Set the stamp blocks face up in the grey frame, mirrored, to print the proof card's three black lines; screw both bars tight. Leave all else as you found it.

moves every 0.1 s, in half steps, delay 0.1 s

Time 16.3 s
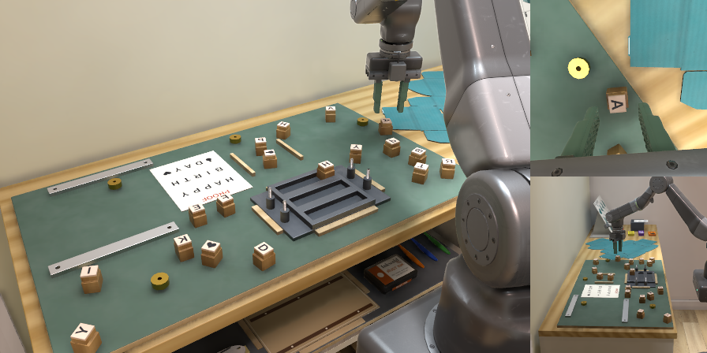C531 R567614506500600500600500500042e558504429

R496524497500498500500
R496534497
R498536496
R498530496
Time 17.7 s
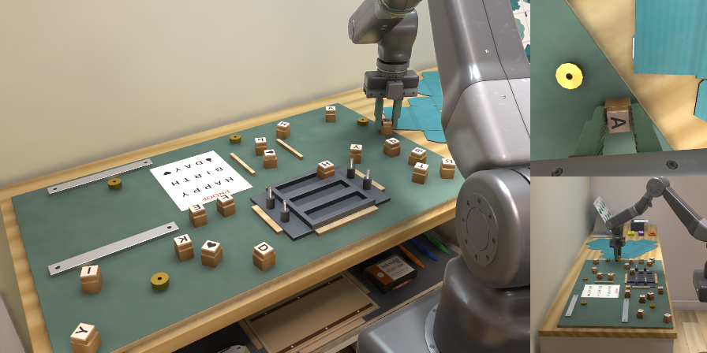C531 R567625506500600500600500501026e557509433

hold
R499478498
R498454496500498500500
R492434488502486499500
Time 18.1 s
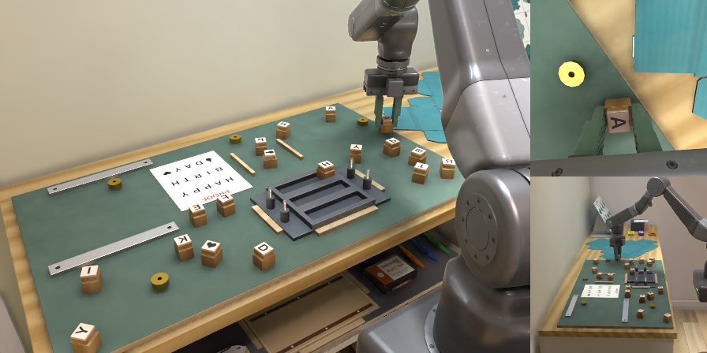C531 R567622506500600500600500501026e557508432

R481428474500468500500
R462440452500444500500
R447460434500426500500
R438478425500416500500
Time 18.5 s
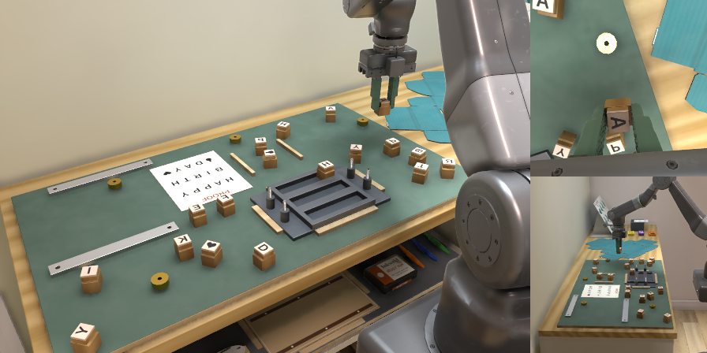C531 R561609498500600500595500532026e555498424

R435492423500414500500
R436498420500414500500
R436498420500412500500
R436498420498412501500
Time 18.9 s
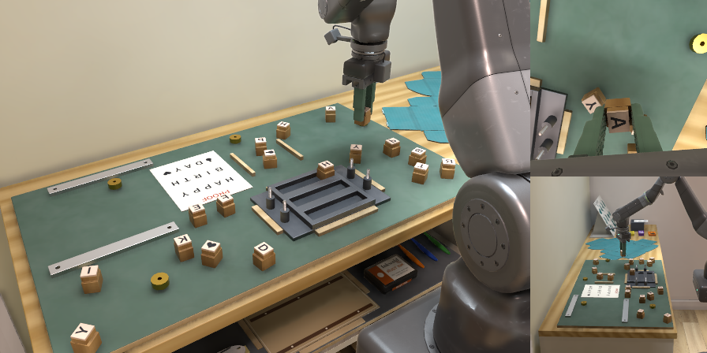C531 R547607482500600500556500583026e549489412

R436498420498414501500
R436500420500414500500
R436500422500414500500
R437504423500418500500
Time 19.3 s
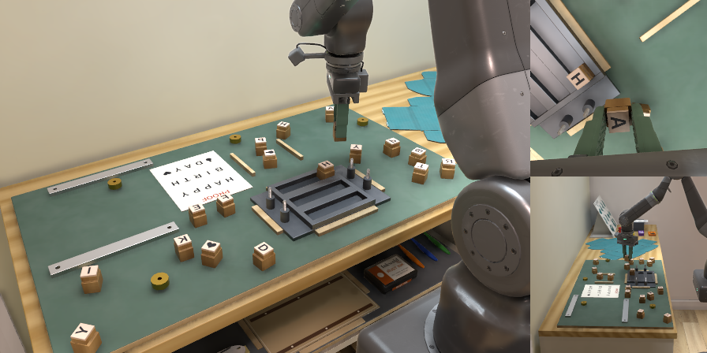C531 R532607465500600500493500600026e543484401

R443512427500428500500
R459520446498454501500
R477524469498480501500
R490516485500494500500
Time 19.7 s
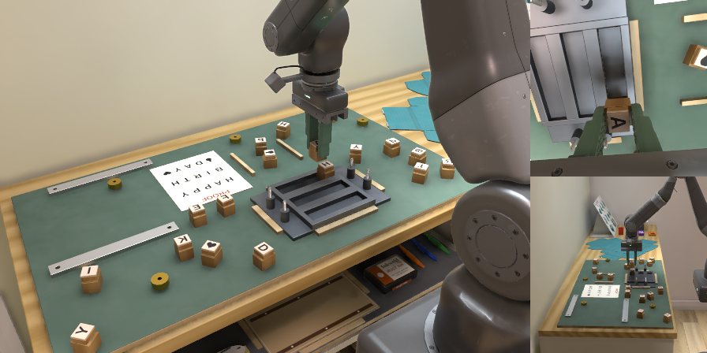C531 R522610453501600500452500588026e537481394

R497504495501498502500
hold
hold
hold
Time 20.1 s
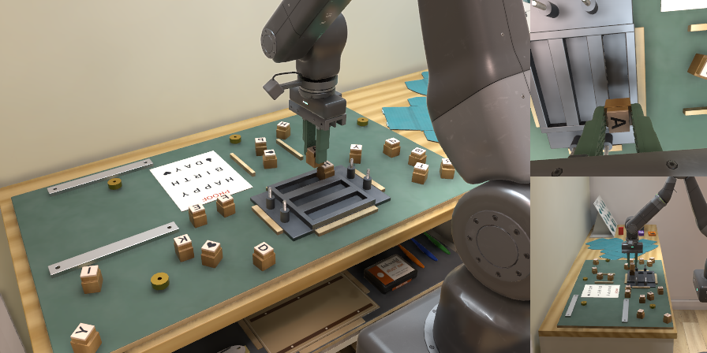C531 R520612451500600500449500586026e536482394

hold
R502500499
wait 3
R502514499
R499528498
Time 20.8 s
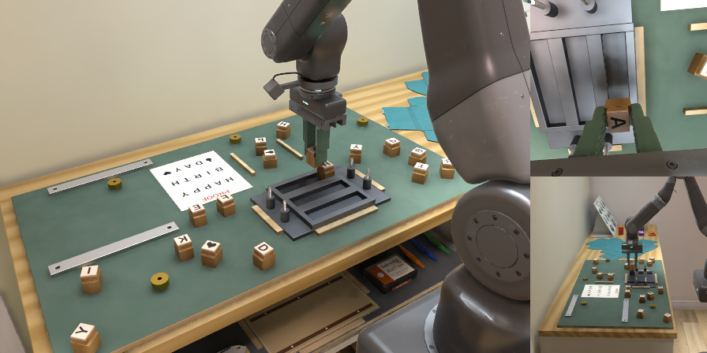C531 R520612451500600500449500586026e536482394

R499532498
R501528497
R502522499
R502516499
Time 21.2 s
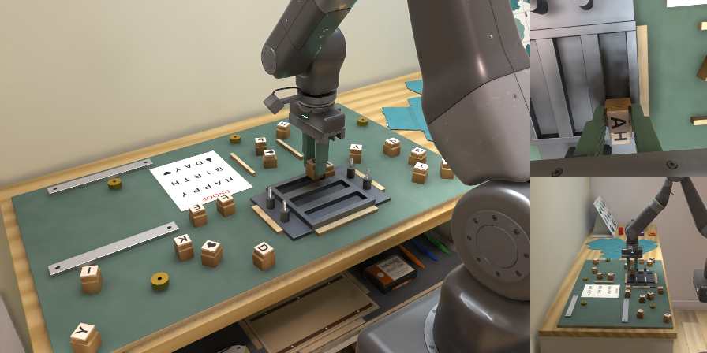C531 R520619451500600500449500586026e534485399

R502512499
R504510500
R504508500
R504504500
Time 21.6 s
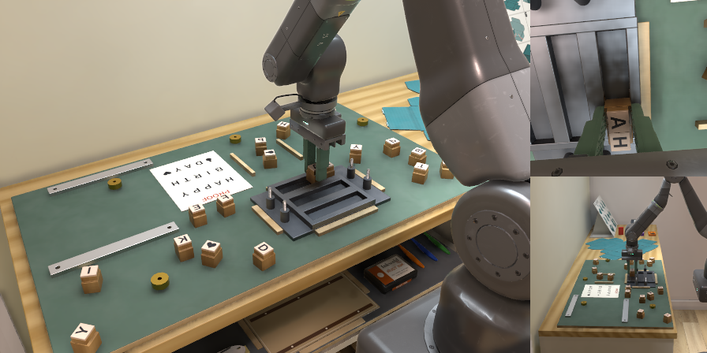C531 R521622451500600500449500586026e533486401

hold
hold
R502500499500500500510
R502500499500500500509
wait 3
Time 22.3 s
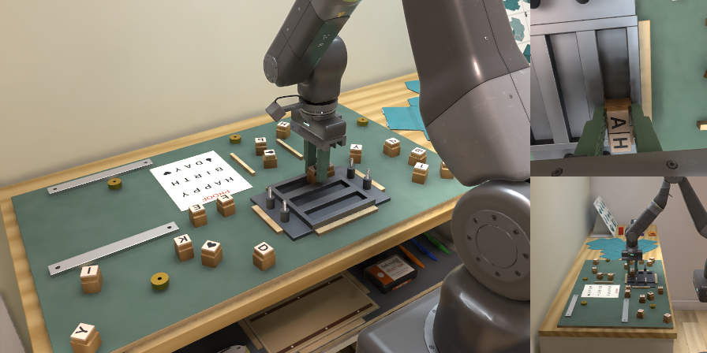C531 R521623451500600499449500586026e532487401

hold
hold
hold
R499480498
R500462500500500500507
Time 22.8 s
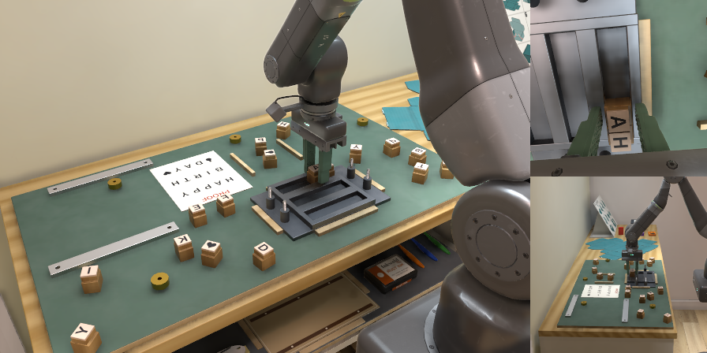C531 R521622451500600499449500586035e532487402

R494448507502502499500
R484444518500506500500
R467454538500514500500
R456472556500522500500
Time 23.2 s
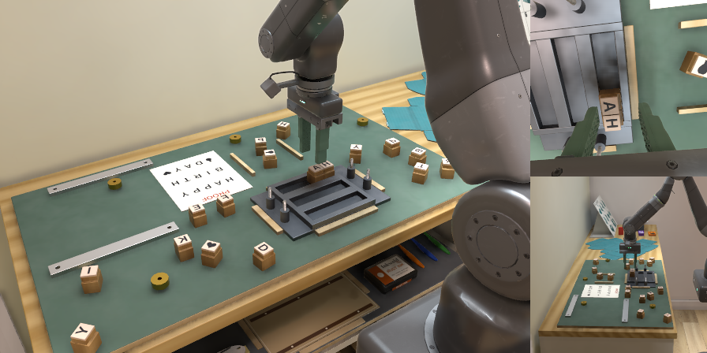C531 R518611455500600500452500588042e535483396

R446488568500526500500
R443496571500528500500
R441500572500528500500
R443502571500528500500
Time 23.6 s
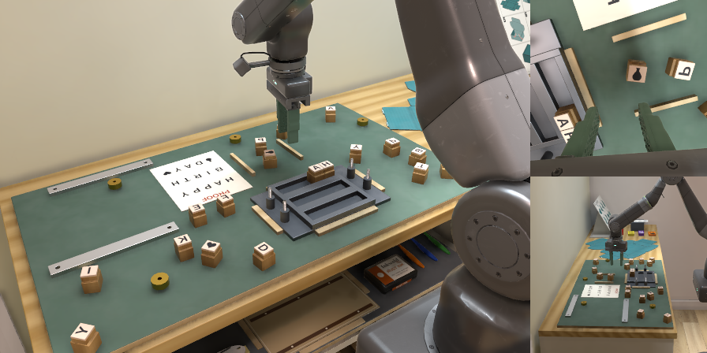C531 R507609470500600499470501596042e530488403

R448508567501526502500
R453512560501522502500
R468518540500514500500
R482522522502506499500
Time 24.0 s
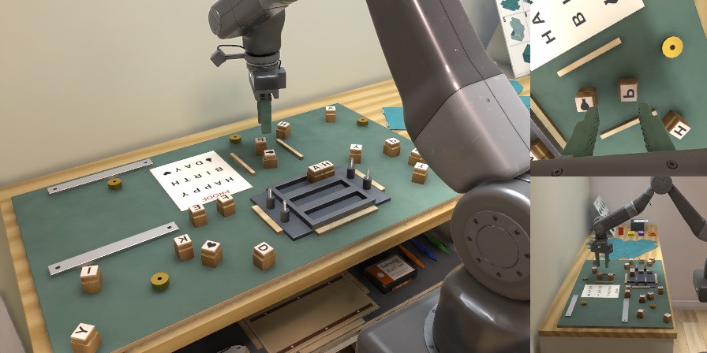C531 R497611483500600499487501599042e523499412

R493514508
hold
hold
hold
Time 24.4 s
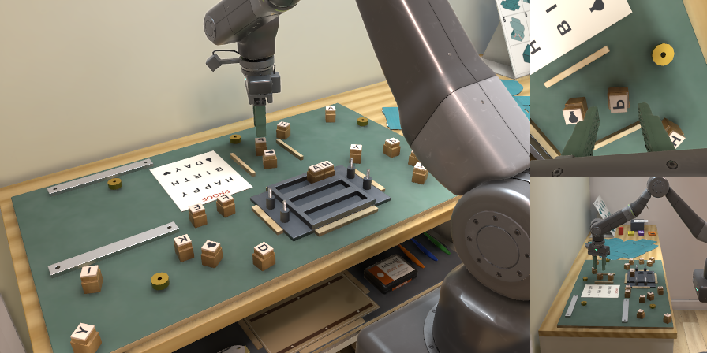C531 R494614486500600500490500599042e521502415

hold
R502510499500502500500
R502524499
R501534497500502500500
R501536497
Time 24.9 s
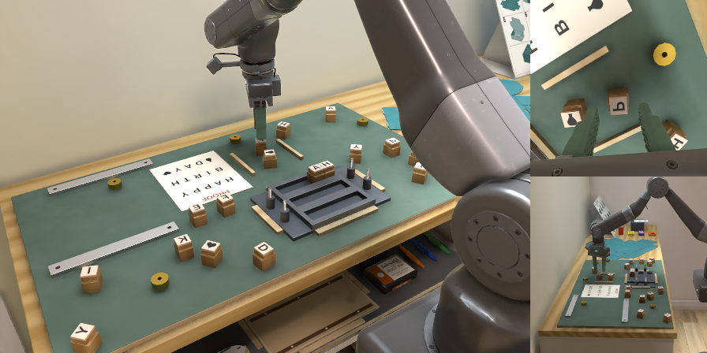C531 R494617486500600500490500600042e520504416

R501532497501502502500
R500524500501502502460
R500512500500500500460
R500504500500500500460
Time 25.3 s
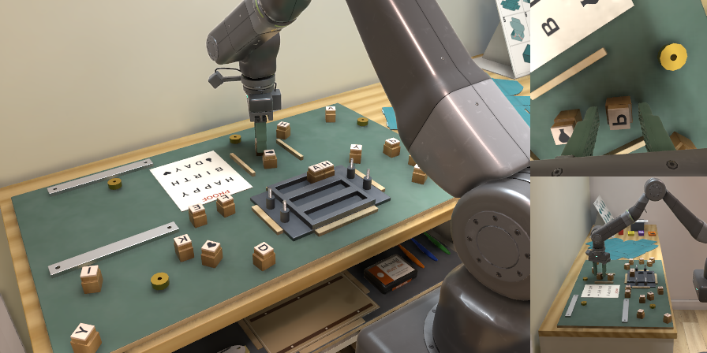C531 R494624486500600500492500600042e519507418

R501500497500500500460
hold
hold
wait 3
R502482499
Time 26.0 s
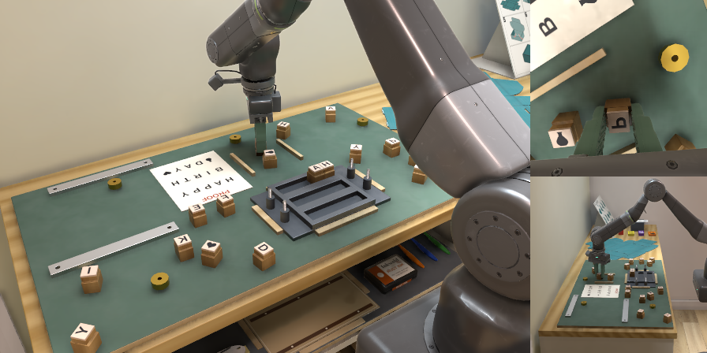C531 R494625486500600500492500600026e519507419

R501462497
R505442491500496500500
R511434481500490500500
R522438463500484500500
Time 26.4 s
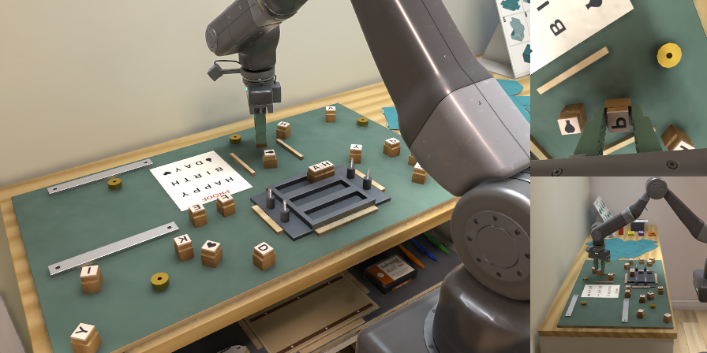C531 R494618485500600500490500600026e521503416

R534454442500478500500
R542472425500474500500
R547488416500474500500
R549496413500472500500
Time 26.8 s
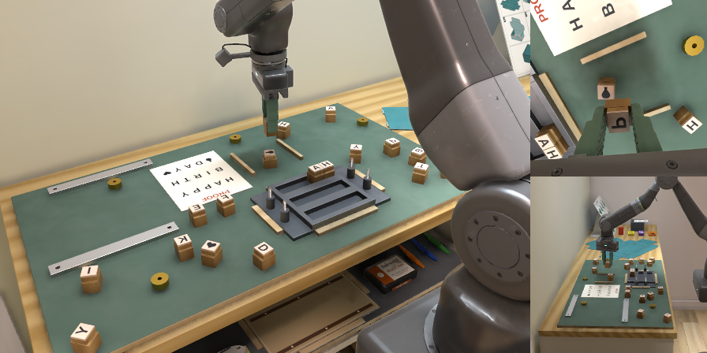C531 R501607474500600500475500597026e527492405

R550500414499472498500
R548506420499474498500
R541514428498478501500
R529520449498486501500
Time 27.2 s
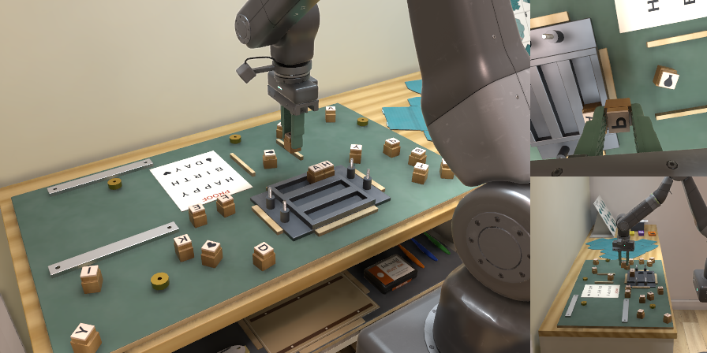C531 R510607458500600500458500591026e533483394

R517522470500494500500
R507514486
R502504495
hold
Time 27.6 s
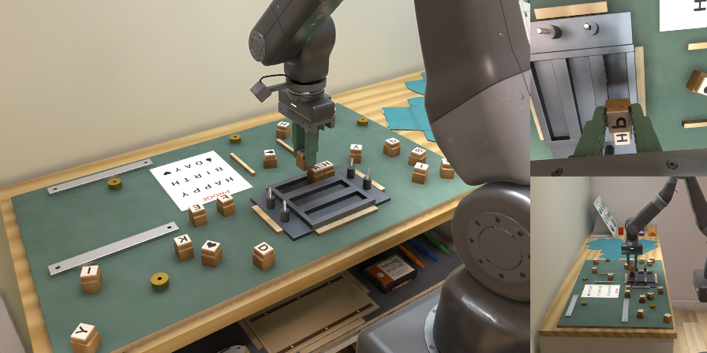C531 R515612448500600500450500586026e534481392

hold
R502514499
R502530499500498500500
R500532500
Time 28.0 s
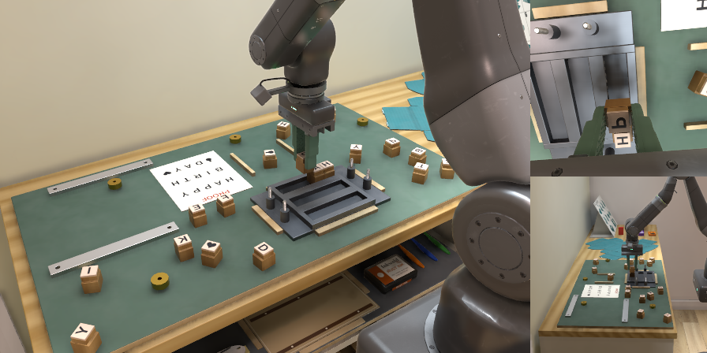C531 R515614448500600500450500586026e533482393

R500526500
R501522497
R502516499
R502512499
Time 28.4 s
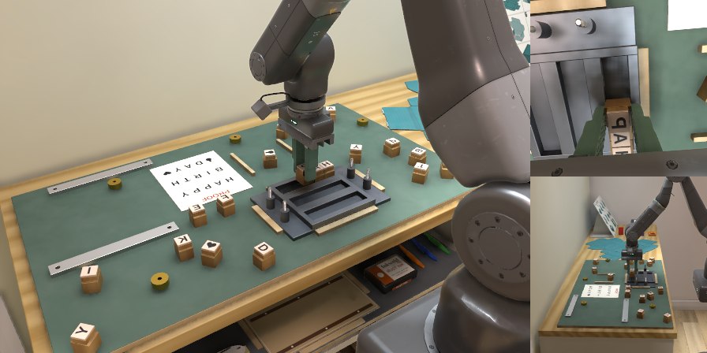C531 R515620448500600500449500586026e531485397

R504510500
R504508500
R503504501
R503500501
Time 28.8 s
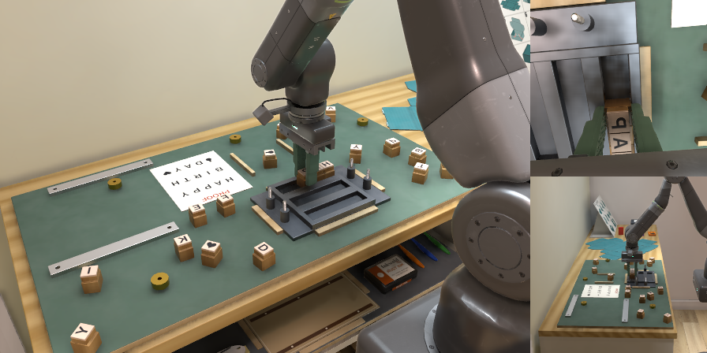C531 R516622448500600500449500586026e530486399

hold
R502500499
hold
R502500499500500500510
R502500499500500500509
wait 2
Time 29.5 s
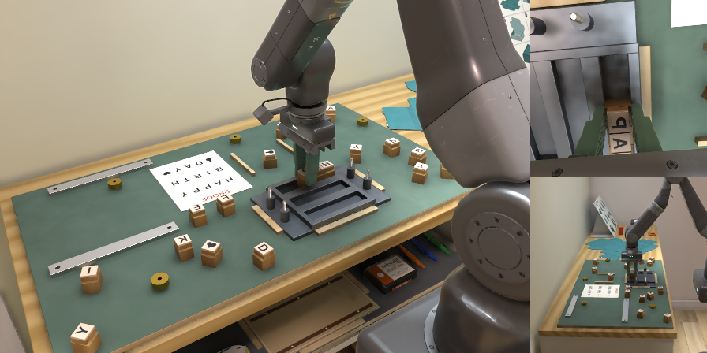C531 R516623448500600499449500586034e530487399

hold
hold
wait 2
R501480497
R502460499500500500507
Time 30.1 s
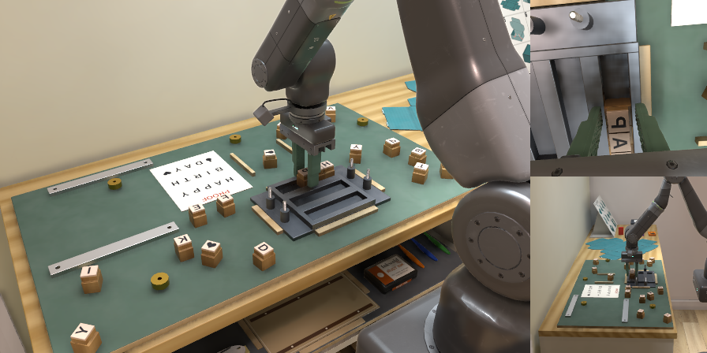C531 R516623449500600500449500586035e530487400

R512446506
R527444516
R549456530
R567474544500502500500
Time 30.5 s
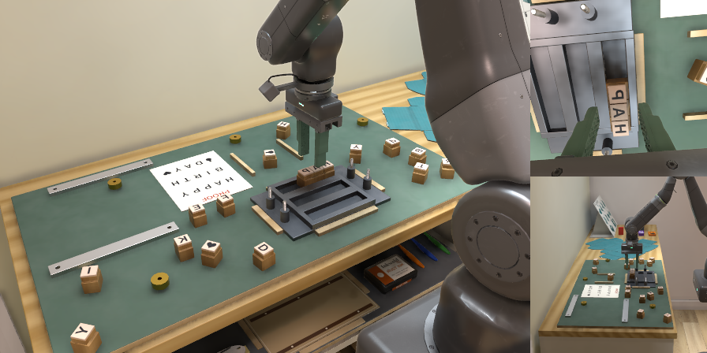C531 R520611451500600500449500586042e535482394

R578488552
R583496554
R585498553
R585500553502502499500
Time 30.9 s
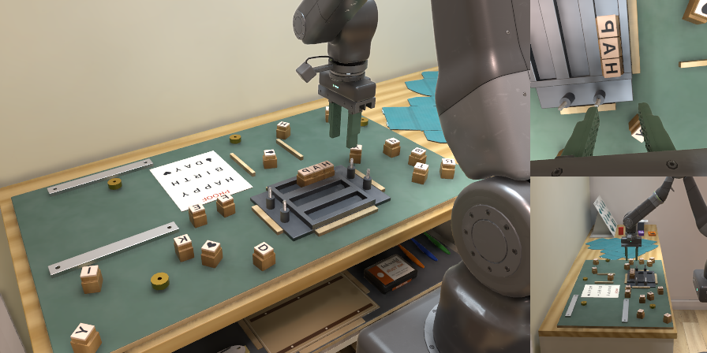C531 R535609461500600499450500587042e543482399

R583500554
R583502554
R577506550
R567512544
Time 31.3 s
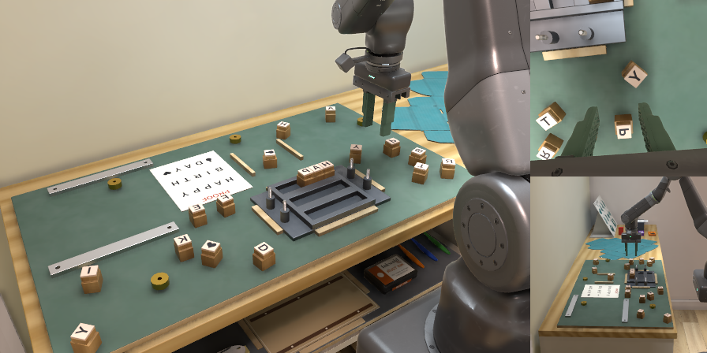C531 R555610474500600500451500587042e552485407

R548518531
R527522516
R511514504
hold
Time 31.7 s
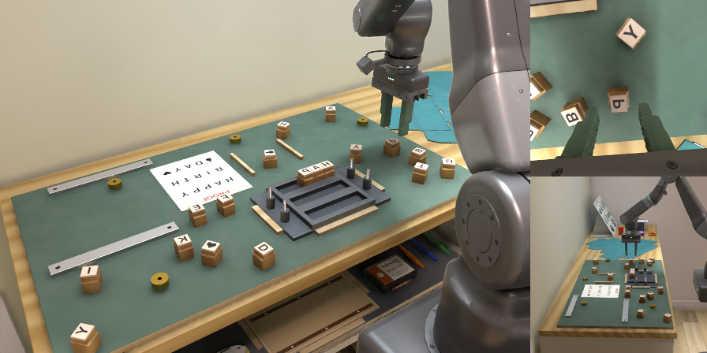C531 R565614480500600500451500587042e556490414

hold
R499498498500502500500
R499498498
R499506498
R498518496
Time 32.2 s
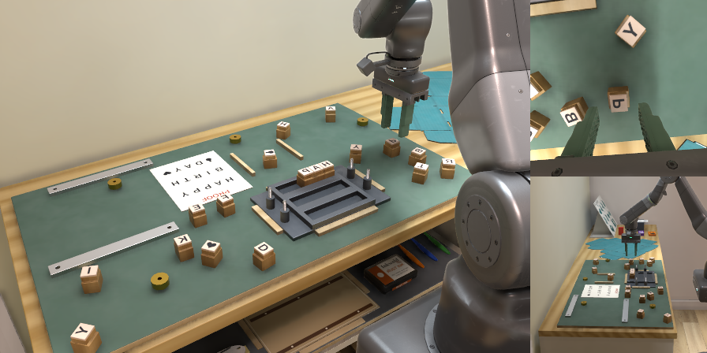C531 R565614480500600500451500587042e557490415

R498528496
R499534498
R499534498
R500528496
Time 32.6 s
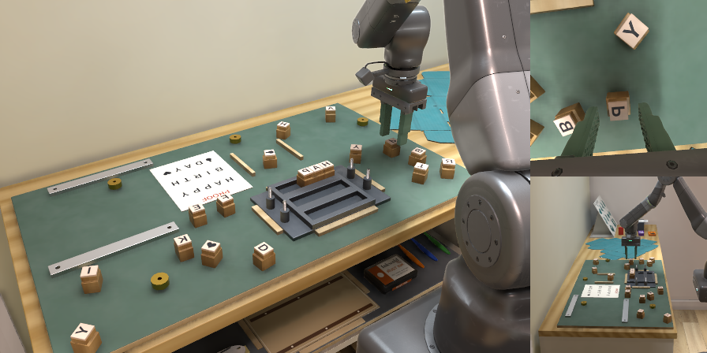C531 R565619480500600500451500587042e556493418

R498518496500500500460
R499508498500500500460
R499502498502500499460
hold
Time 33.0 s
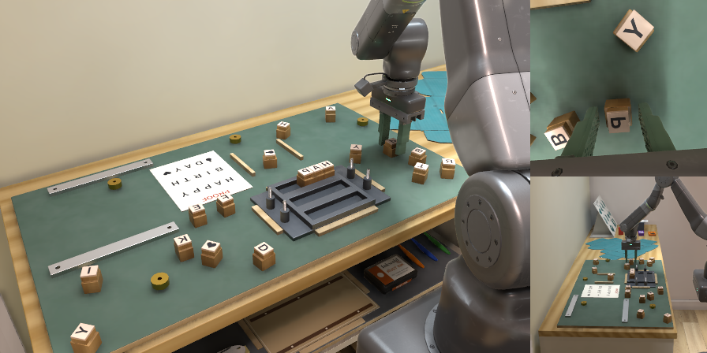C531 R564625480500600499451500587042e556495421

R499498498500500500500
hold
hold
R501498497500500500468
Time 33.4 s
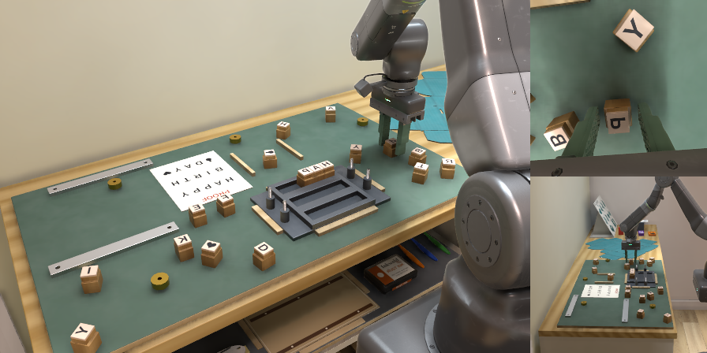C531 R564625480500600500451500587031e556496421

hold
hold
hold
R499478498
R498456496500504500500
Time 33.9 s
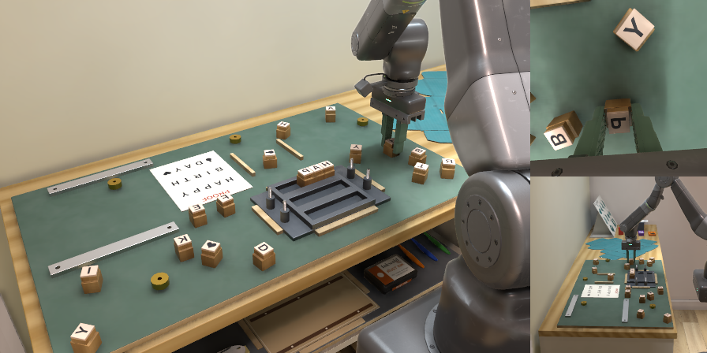C531 R565625480500600499451500587026e556496421

R491438491500520500500
R480434485500540500500
R467444478500560500500
R459462470500576500500
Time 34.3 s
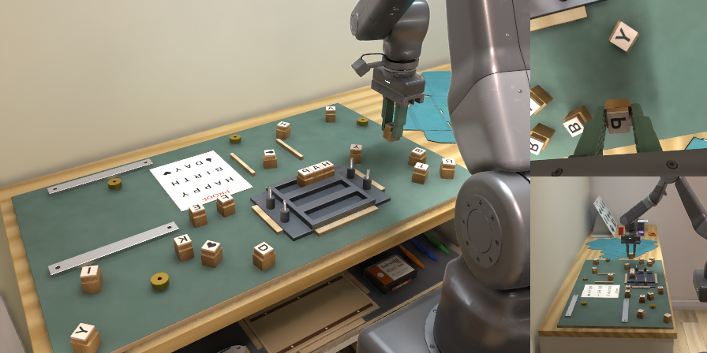C531 R563613479500600500466500594026e555489413

R454478469500584500500
R451488466500584500500
R451492466500584500500
R452496463500584500500
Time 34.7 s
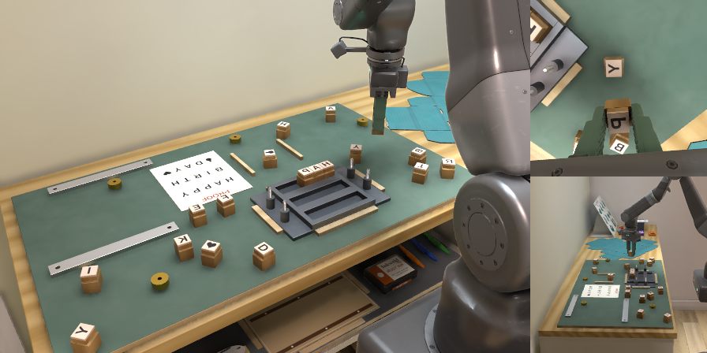C531 R553608473500600500525500597026e551485406

R450498464500586500500
R450500464500586500500
R451498466501584502500
R451498466501584502500
